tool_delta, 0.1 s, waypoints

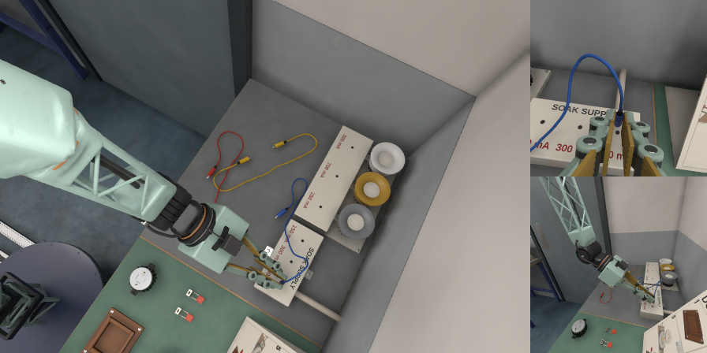R 56 867 45, 67 65 -37, -49 0 -87, 11. Base. Camera 969, 4 94 33, 100 -4 0

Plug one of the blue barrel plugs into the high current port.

R492503506499499501490 B500500500
